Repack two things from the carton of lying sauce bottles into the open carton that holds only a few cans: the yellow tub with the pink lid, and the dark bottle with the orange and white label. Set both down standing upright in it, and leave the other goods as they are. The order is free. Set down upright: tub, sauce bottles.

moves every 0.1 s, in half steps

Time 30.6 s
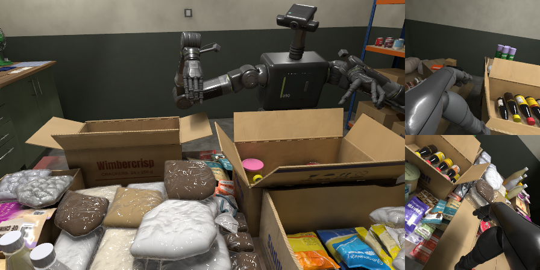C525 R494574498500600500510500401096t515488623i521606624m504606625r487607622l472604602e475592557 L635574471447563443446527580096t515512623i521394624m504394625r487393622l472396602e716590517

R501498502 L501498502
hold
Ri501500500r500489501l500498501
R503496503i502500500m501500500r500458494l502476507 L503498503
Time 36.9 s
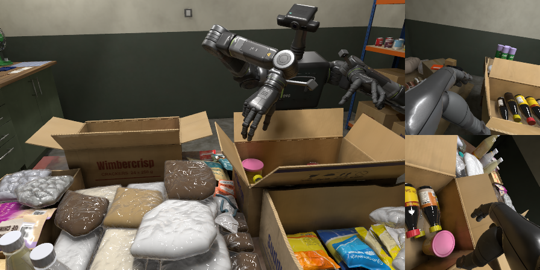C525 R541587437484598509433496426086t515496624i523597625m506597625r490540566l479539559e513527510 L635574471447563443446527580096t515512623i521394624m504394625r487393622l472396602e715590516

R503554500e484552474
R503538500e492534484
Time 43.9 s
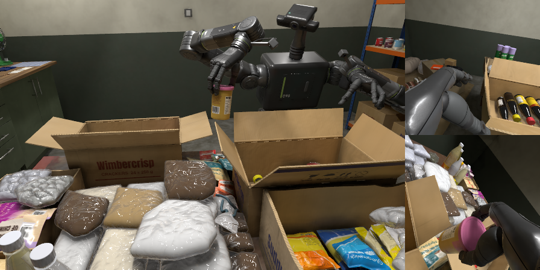C525 R512557458478597492432479430060t515508624i524583625m507583625r490542556l478542551e488532537 L635574471447563443446527580096t515512623i521394624m504394625r487393622l472396602e715590517

R394500528500510503500
R392508520504510502500
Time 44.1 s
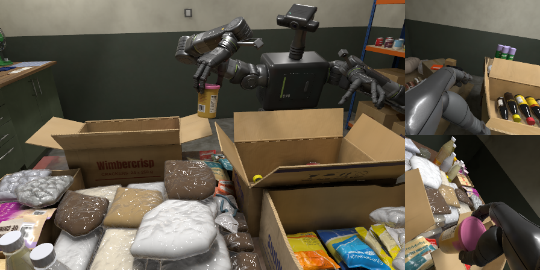C525 R501557461477597493430478432060t515508624i524583625m507583625r490542556l478542551e483538541 L635574471447563443446527580096t515512623i521394624m504394625r487393622l472396602e715590517

R389512514506510501500
R390514511507512502500
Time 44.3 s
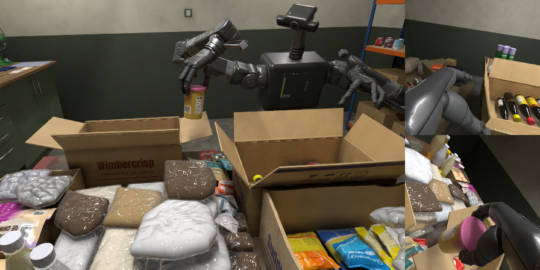C525 R492558462477597495428479433060t515508624i524583625m507583625r490542556l478542551e480543545 L635574471447563443446527580096t515512623i521394624m504394625r487393622l472396602e715590517

R391512510507512502500
R390514511507512502500e483544511
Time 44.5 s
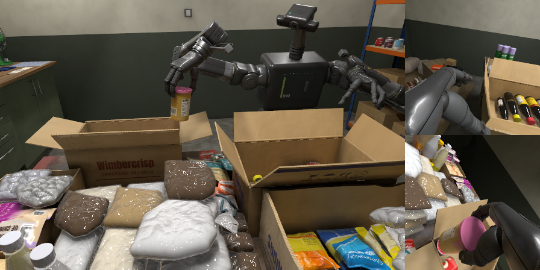C525 R478561463477597499425481437060t515508624i524583625m507583625r490542556l478542551e478547546 L635574471447563443446527580096t515512623i521394624m504394625r487393622l472396602e716590517

R390518511506510501500
R391526512506512501500
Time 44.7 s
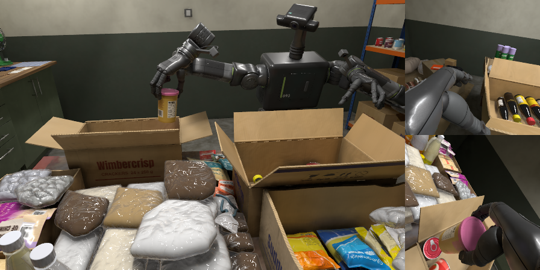C525 R466563464477597502423483439060t515508624i524583625m507583625r490542556l478542551e476552547 L635574471447563443446527580096t515512623i521394624m504394625r487393622l472396602e716590517

R397536510506510501500
R404548509504510499500
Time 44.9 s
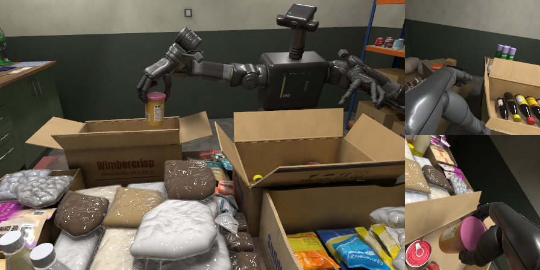C525 R455566465477597506420485442060t515508624i524583625m507583625r490542556l478542551e475555549 L635574471447563443446527580096t515512623i521394624m504394625r487393622l472396602e716590517

R415564508503508497500
R425578507502506496500
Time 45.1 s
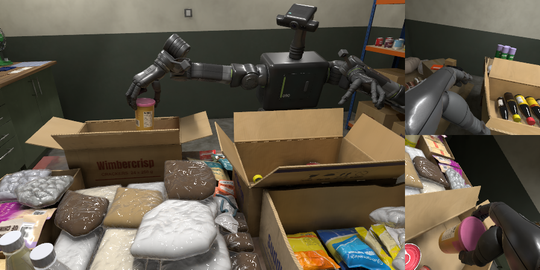C525 R446573466479597508418487444060t515508624i524583625m507583625r490542556l478542551e474559550 L635574471447563443446527580096t515512623i521394624m504394625r487393622l472396602e716590517

R443592506502504493500
R455600506501504494500t502521498i498488499r500501500
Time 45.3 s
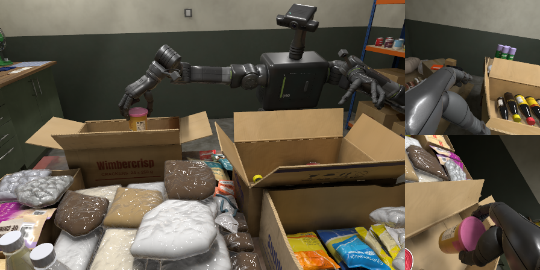C525 R440583466482598509417490445060t515508624i524583625m507583625r490542556l478542551e473563551 L635574471447563443446527580096t515512623i521394624m504394625r487393622l472396602e716590517

R470606504499502493500
R480606504499500493500
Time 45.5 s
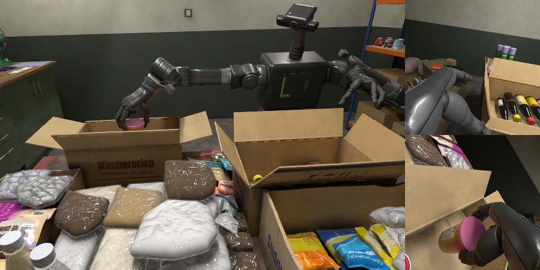C525 R436594467484598509416492446060t516508624i524583625m507583625r490543556l478542551e473568552 L635574471447563443446527580096t515512623i521394624m504394625r487393622l472396602e716590517

R487598503498500491500
R490588503499500493500
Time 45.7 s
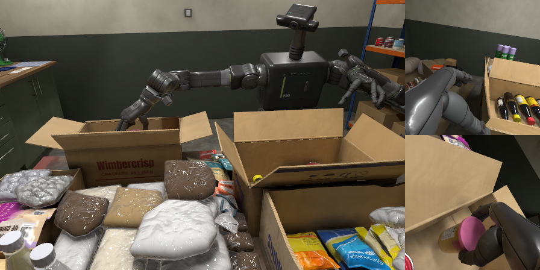C525 R434605467487599509416494446060t516508624i524583625m507583625r490543556l478542551e472572554 L635574471447563443446527580096t515512623i521394624m504394625r487393622l472396602e716590517

R493572504498500494500
R495556504
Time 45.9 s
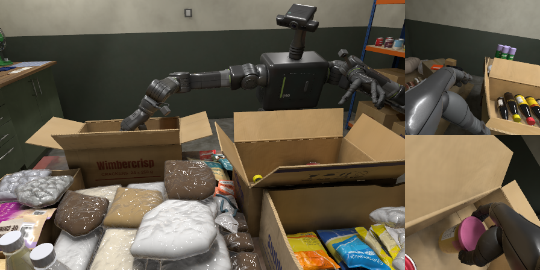C525 R434613467489599509416496446060t516508624i524583625m507583625r490543556l478542551e472574554 L635574471447563443446527580096t515512623i521394624m504394625r487393622l472396602e716590517

R500540503499500498500
R501528502
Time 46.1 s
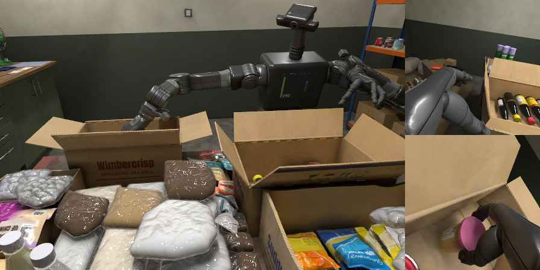C525 R433618467490599509416496446060t516508624i524583625m507583625r490543556l478542551e472575555 L635574471447563443446527580096t515512623i521394624m504394625r487393622l472396602e716590517

R501512502
hold
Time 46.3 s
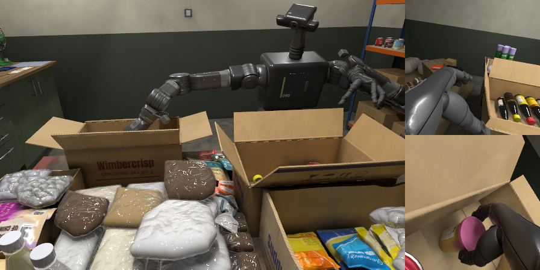C525 R433620467490599509416496446060t516508624i524583625m507583625r490543556l478542551e472575555 L635574471447563443446527580096t515512623i521394624m504394625r487393622l472396602e716590517

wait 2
Rt500511500i499494500m500494499
R503498503t499500500i500500501m500499500
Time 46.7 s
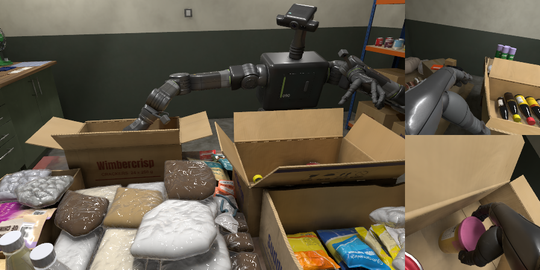C525 R433620467490599509416496446061t516507624i524583625m506583625r490543556l478542551e472575555 L635574471447563443446527580096t515512623i521394624m504394625r487393622l472396602e716590517

Rt500499500i500501500m500501500
Rt500499500i500501500m500502500
Rt500499500i500502499m500502500
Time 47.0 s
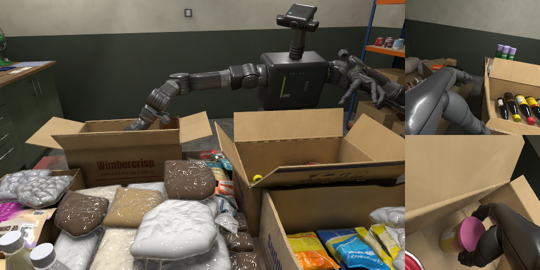C525 R433620467490599509416496446064t516505624i524585626m507584625r490543556l478542551e472575555 L635574471447563443446527580096t515512623i521394624m504394625r487393622l472396602e716590517

Rt500498500i500503500m500503500
Rt500492500i500509500m500509500r500498503l501498502
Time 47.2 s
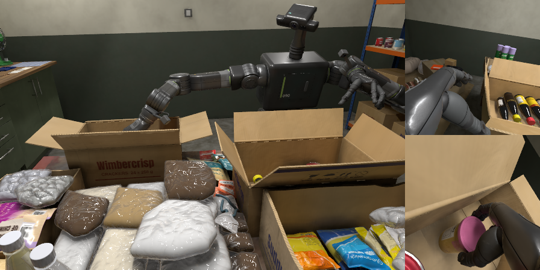C525 R433620467490599509416496446067t516504624i524586625m507585625r490543556l478542551e472575555 L635574471447563443446527580096t515512623i521394624m504394625r487393622l472396602e716590517

Rt500486500i500510501m500514500r500497504l501497503
R501496502t499489500i500510500r500498506l500498505
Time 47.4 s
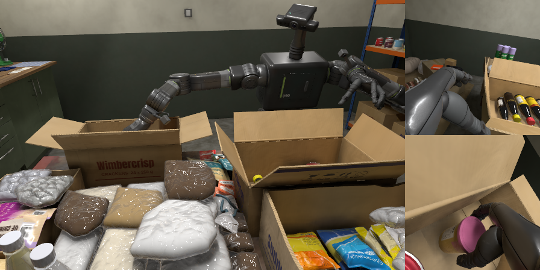C525 R433620467490599509416496446082t516497624i524593626m507593626r490541559l479540553e472575555 L635574471447563443446527580096t515512623i521394624m504394625r487393622l472396602e716590517

Rt499497500
Rr500500503l500500503
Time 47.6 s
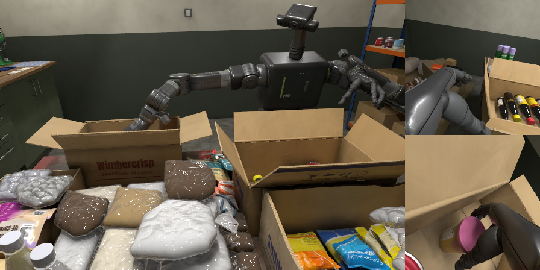C525 R433620467490599509416496446092t515492624i524598626m507599625r490540562l478539556e472575555 L635574471447563443446527580096t515512623i521394624m504394625r487393622l472396602e716590517

Rr500500502
R501486502t500501500r500500502l501500502
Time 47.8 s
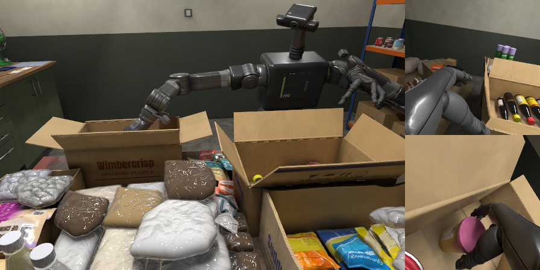C525 R433620467490599509416496446090t515494625i524599625m507599625r490540563l478539557e472575555 L635574471447563443446527580096t515512623i521394624m504394625r487393622l472396602e716590517

R501470502r500500502
R501450502r500500502l501500502
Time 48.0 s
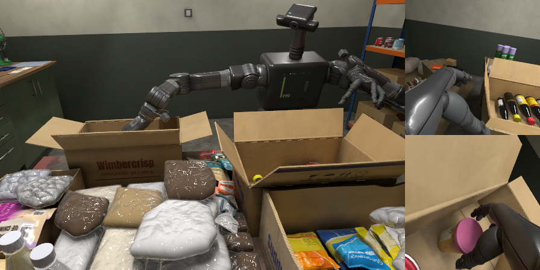C525 R433618467490599509416496446090t515494625i524599625m507599625r490540564l479539558e472575555 L635574471447563443446527580096t515512623i521394624m504394625r487393622l472396602e716590517

R503438503
R503438503r500500501l500500501
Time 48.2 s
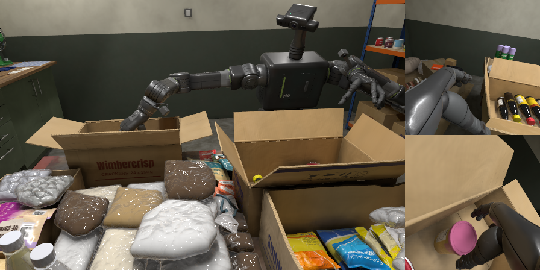C525 R433611467490599509416496446090t515494625i524599625m507599625r490540566l479539559e472574554 L635574471447563443446527580096t515512623i521394624m504394625r487393622l472396602e716590517

R501450502
R501466502
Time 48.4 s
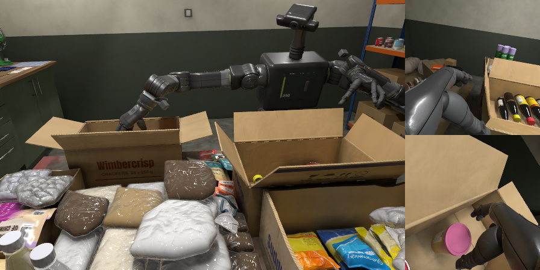C525 R433606467490599509416496446090t515494625i524599625m507599625r490540566l479539559e472572554 L635574471447563443446527580096t515512623i521394624m504394625r487393622l472396602e716590517

R501482502
hold
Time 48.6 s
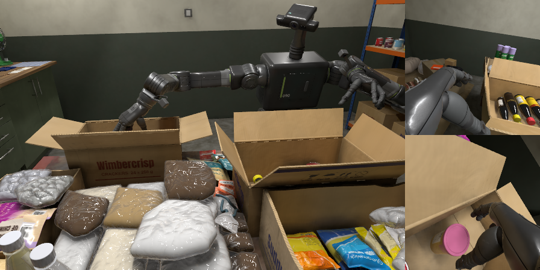C525 R433605467490599509416496446090t515494625i524599625m507599625r490540566l479539560e472572553 L635574471447563443446527580096t515512623i521394624m504394625r487393622l472396602e716590517

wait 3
R503496503
hold
R503496503
hold
hold
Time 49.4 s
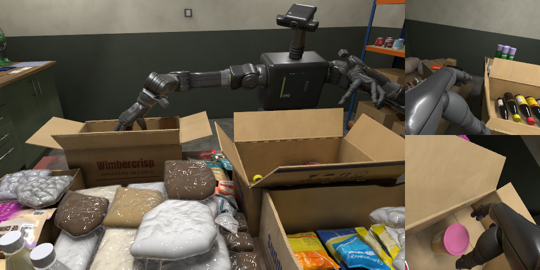C525 R433605467490599509416496446090t515494625i524599625m507599625r490540566l479539560e472572554 L635574471447563443446527580096t515512623i521394624m504394625r487393622l472396602e716590517

R505478503496502501500t500505500i500495500m500494500
R510456502493502504500t500511500i500489500m500489500
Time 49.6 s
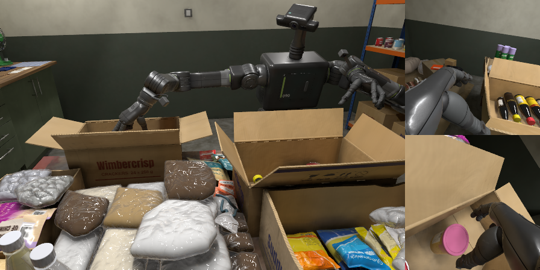C525 R434604467490599508416496446087t515495625i524597626m507598625r490540566l479539560e472572554 L635574471447563443446527580096t515512623i521394624m504394625r487393622l472396602e716590517

R517434502487502506500t500511500i500489500m500488500
R524420504485502507500t500510500i500489500m500488500
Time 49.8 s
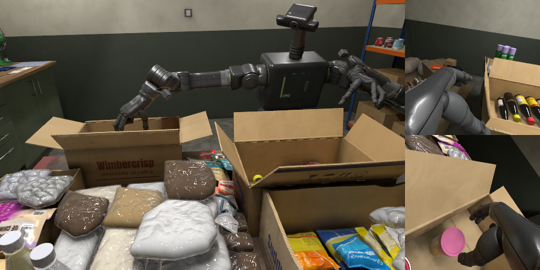C525 R435596467487599502416491447068t515505625i524588626m507588625r490540566l479539560e472573554 L635574471447563443446527580096t515512623i521394624m504394625r487393622l472396602e716590517

R538410502481504508500t500510500i500488500m500488500
R555404501479506507500t500510500i500495500m500495500
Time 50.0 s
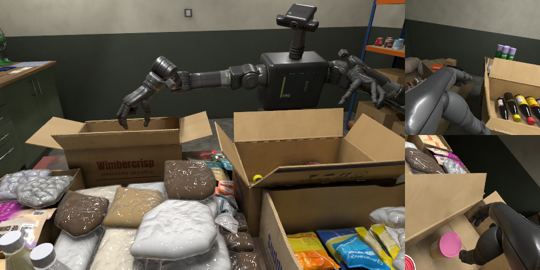C525 R438589467485599498415486449058t515509625i524582626m507582625r490540566l479539560e472574554 L635574471447563443446527580096t515512623i521394624m504394625r487393622l472396602e716590517

R575412500478506505500t500508500i500495500m500495500
R590424499478506502500t500501500
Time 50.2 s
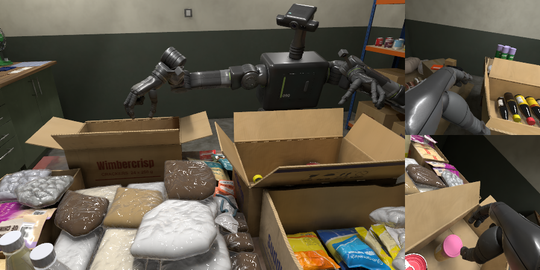C525 R447579466483598488414479453048t515516625i524579626m507579625r490540566l479539560e472573554 L635574471447563443446527580096t515512623i521394624m504394625r487393622l472396602e716590517

R603446496479506499500t500506499i499493499m500493499r500500498l500500498
R610460495480506498500t500499500i500499500m500499500r500500501l501500500
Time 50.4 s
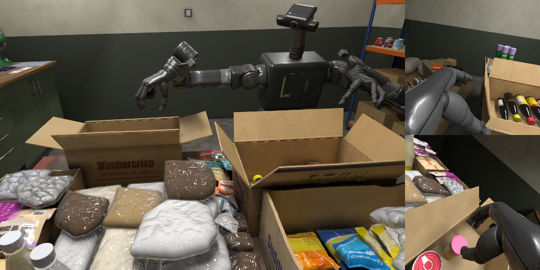C525 R455574465482597483414476456046t515516625i524576625m507577625r490540566l478539559e472570554 L635574471447563443446527580096t515512623i521394624m504394625r487393622l472396602e716590517

R614476494483506496500t500507499i500497499m500497499r500500499l501500500
R617480494485508494500t500499500i500502500m500502500r500500501l500500501e505450481
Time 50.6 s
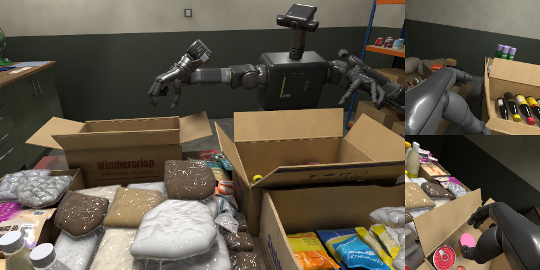C525 R469571464483595476412474460041t515519624i524575625m507575625r490540565l479539559e473567553 L635574471447563443446527580096t515512623i521394624m504394625r487393622l472396602e716590517

R617486494485508494500
R619486493485506494500
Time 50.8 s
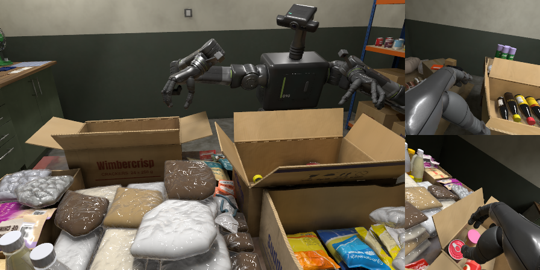C525 R478570463483595472411474463043t515518624i524576625m507576625r490540566l479539559e473561551 L635574471447563443446527580096t515512623i521394624m504394625r487393622l472396602e715591517

R619484493485506494500
R619484493485506494500
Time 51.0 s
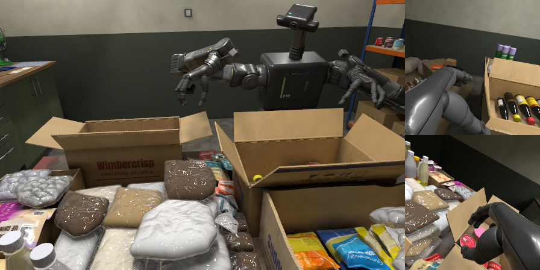C525 R493568462484593466409473468045t515517624i524577625m507577625r490540566l478539560e475554547 L635574471447563443446527580096t515512623i521394624m504394625r487393622l472396602e715590517

R616488487486508493500
R616494480488508489500
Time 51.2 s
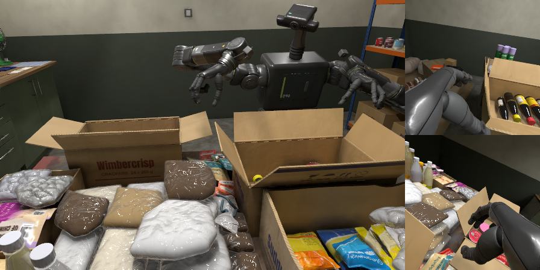C525 R505568460485591462408473472045t515517624i524577625m507577625r490540566l478539560e479545543 L635574471447563443446527580096t515512623i521394624m504394625r487393622l472396602e715590517

R611504468493510485500e563412438
R606510459495512481500
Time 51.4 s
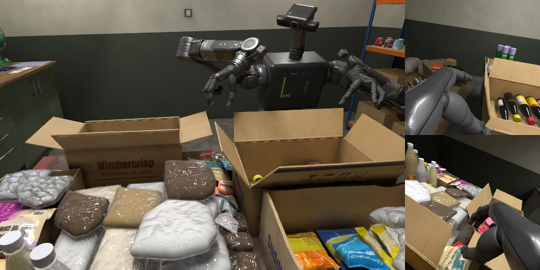C525 R516568456489591460406478476045t515517624i524577625m507577625r490540566l478539560e485536536 L635574471447563443446527580096t515512623i521394624m504394625r487393622l472396602e715590517

R597520448499514477500
R590528439503514472500
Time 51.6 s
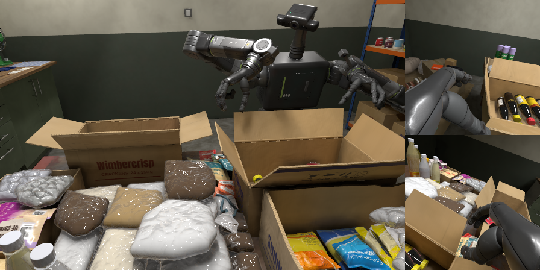C525 R526571450494592461403486481045t515517624i524577625m507577625r490540566l478539560e493530529 L635574471447563443446527580096t515512623i521394624m504394625r487393622l472396602e715590517

R582534432504512471500
R575542430504512471500
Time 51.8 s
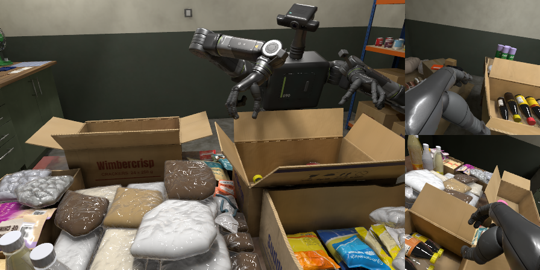C525 R534575443502593463401496485045t515517624i524577625m507577625r490540566l478539560e500528521 L635574471447563443446527580096t515512623i521394624m504394625r487393622l472396602e715590517

R562558433504512476500e549528428
R550572438502510480500
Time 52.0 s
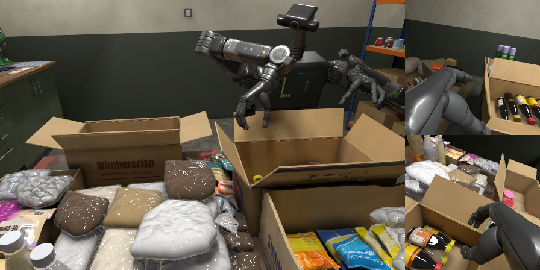C525 R540580438507593463401503489045t515517624i524577625m507577625r490540566l478539560e506529514 L635574471447563443446527580096t515512623i521394624m504394625r487393622l472396602e715590517

R532590448501506486500
R517592458
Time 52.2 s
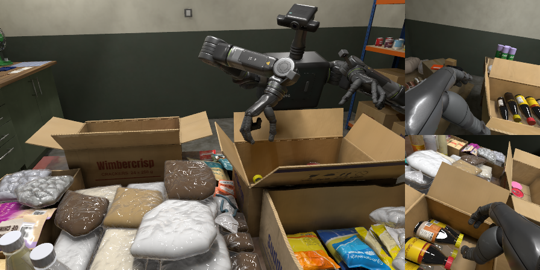C525 R544592431511593464401509492045t515517624i524577625m507577625r490540566l478539560e510534508 L635574471447563443446527580096t515512623i521394624m504394625r487393622l472396602e715590517

R503586469
R498572476
